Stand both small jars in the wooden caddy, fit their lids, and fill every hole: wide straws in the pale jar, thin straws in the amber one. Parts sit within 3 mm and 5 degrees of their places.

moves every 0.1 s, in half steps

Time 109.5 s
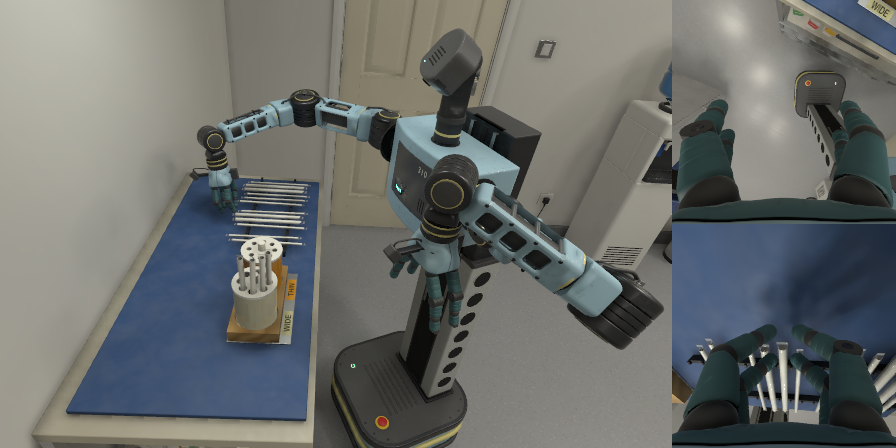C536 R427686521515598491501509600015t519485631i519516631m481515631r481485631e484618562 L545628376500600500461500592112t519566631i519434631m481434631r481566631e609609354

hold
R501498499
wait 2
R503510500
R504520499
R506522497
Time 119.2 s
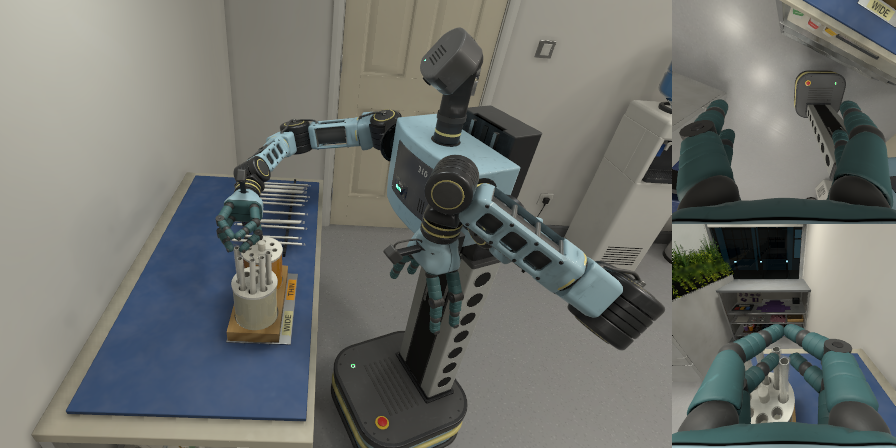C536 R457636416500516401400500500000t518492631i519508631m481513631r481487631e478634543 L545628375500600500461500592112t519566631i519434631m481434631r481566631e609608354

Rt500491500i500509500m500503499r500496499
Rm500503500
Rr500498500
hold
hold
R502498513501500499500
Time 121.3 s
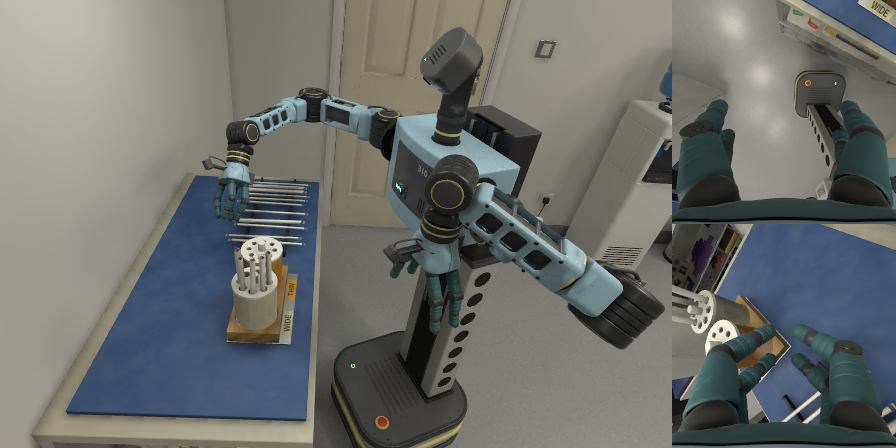C536 R439659473490575435441548565016t519484631i519516631m481516631r481483631e489618570 L545628376500600500461500592112t519566631i519434631m481434631r481566631e609608354

R470562607536534457500e499494499 Le500498500
R470566610536534457500
R470566610536536457500
R471568611536538460500
R472568607536538463500
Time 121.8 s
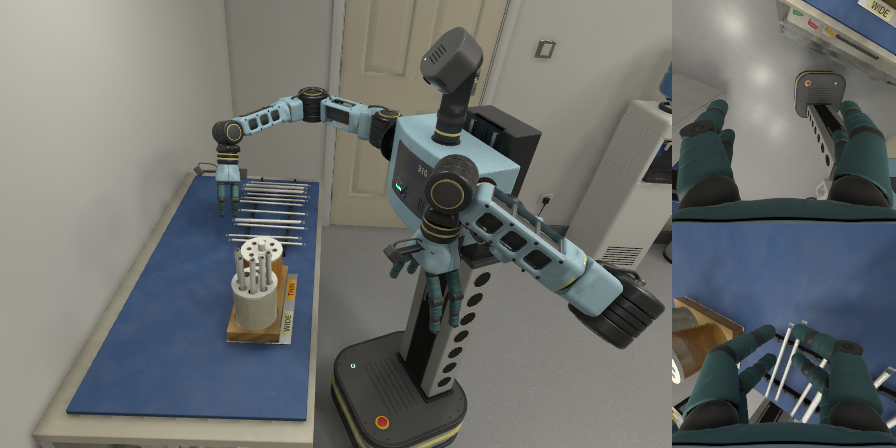C536 R432674497503590457477543587016t519484631i519516631m481516631r481483631e489618570 L545628376500600500461500592112t519566631i519434631m481434631r481566631e610608354

R475566601535534467500
R479556585529528473500
R484544565522522480500
R490528543515514487500
R496514521
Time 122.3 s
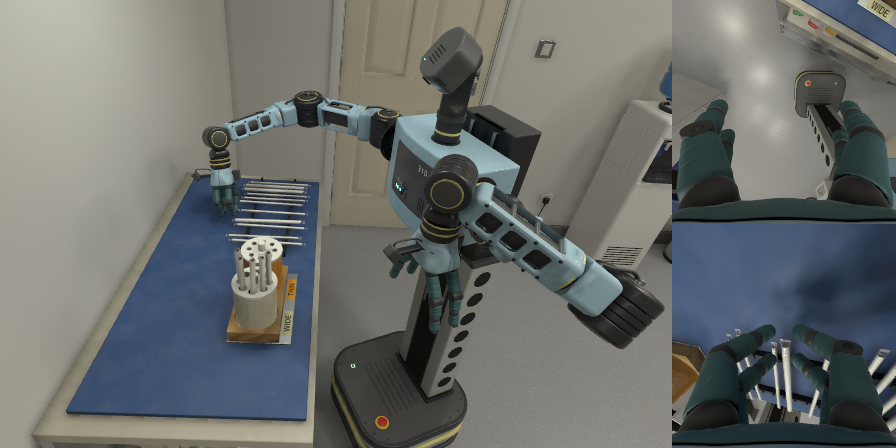C536 R428685514514595473503527596016t519484631i519516631m481516631r481483631e486620566 L545628376500600500461500592112t519566631i519434631m481434631r481566631e610608354

hold
hold
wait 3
R501498499
hold
hold
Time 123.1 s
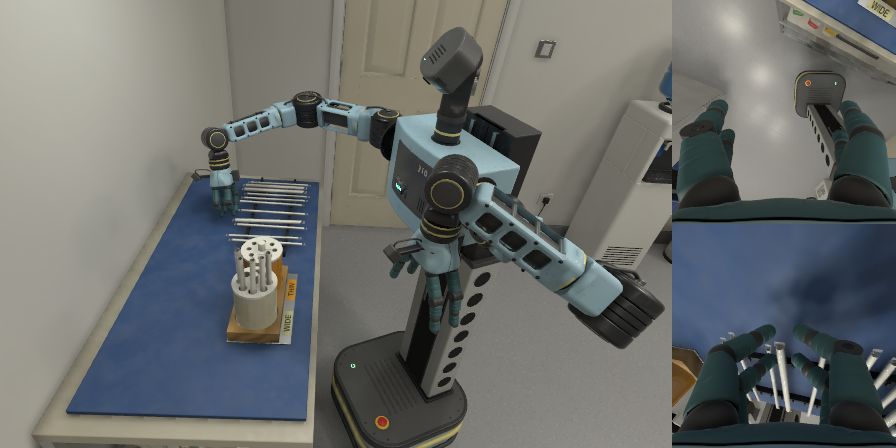C536 R428686515515595474504526597016t519484631i519516631m481516631r481483631e486620565 L545628376500600500461500592112t519566631i519434631m481434631r481566631e610608354

hold
R504508493493498502500
R505516489486498500500
R508520489484498499500
R507518493489498500500
R506514494
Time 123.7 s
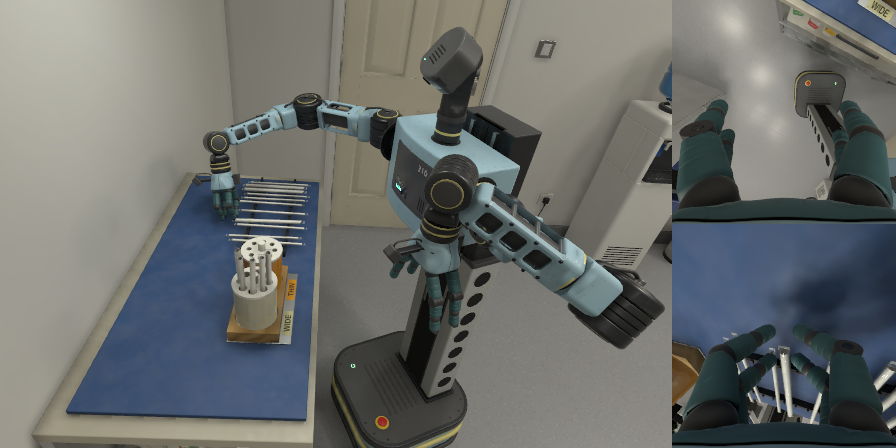C536 R428689513515593467503533594016t519484631i519516631m481516631r481483631e486622566 L545628376500600500461500592112t519566631i519434631m481434631r481566631e610608354

R504512496497500500500
R503510494
R504510496
hold
hold
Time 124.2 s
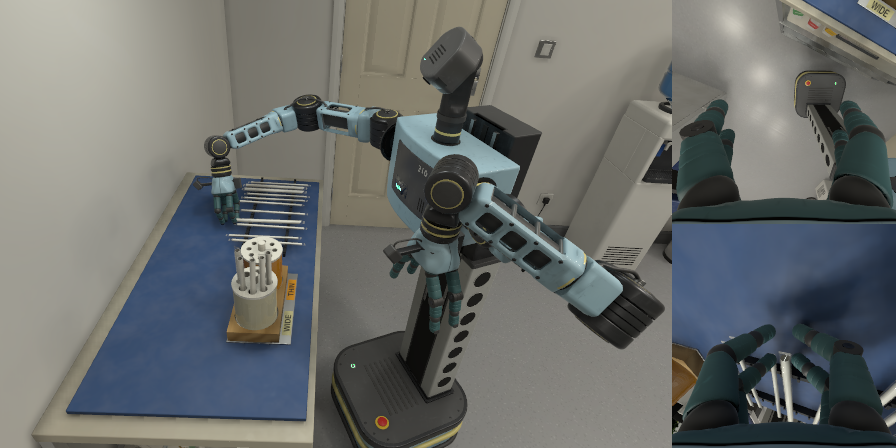C536 R429692512516593466503534594016t519484631i519516631m481516631r481483631e486623566 L545628376500600500461500592112t519566631i519434631m481434631r481566631e610608354

hold
hold
R501500499
hold
hold
